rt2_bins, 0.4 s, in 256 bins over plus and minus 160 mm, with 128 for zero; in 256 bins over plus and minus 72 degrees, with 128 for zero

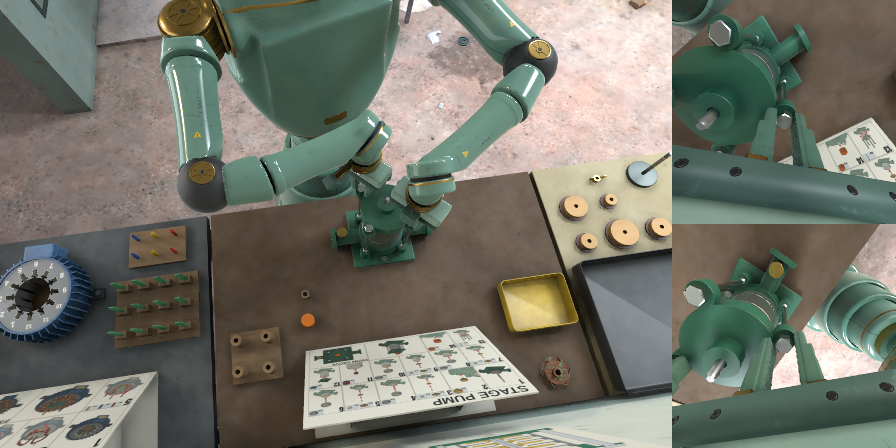R 357 -25 215, 0 0 -100, -87 -49 0, 24. L 476 42 215, 0 0 -100, 88 48 0, 18. Base. Camera 727 -230 1078, -34 13 -93, 40 92 -2

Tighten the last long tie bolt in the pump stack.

0 128 128 128 128 128 71 255 128 128 128 128 128 52 255 128 128 128
